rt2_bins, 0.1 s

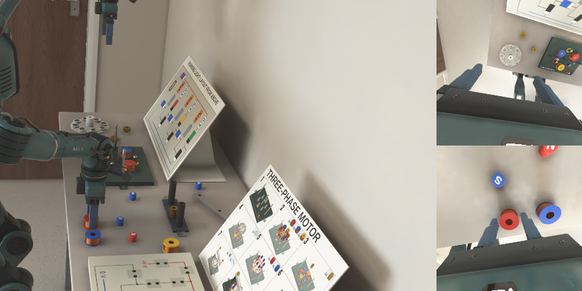R 352 -329 27, -1 1 -100, -1 -100 -1, 49. L 448 348 332, 0 0 -100, 0 -100 0, 110. Base. Camera 188 -1735 896, 30 86 -41, 95 -27 13

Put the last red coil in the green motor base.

0 128 128 128 128 128 128 224 128 128 128 128 128 128 0 128 128 128
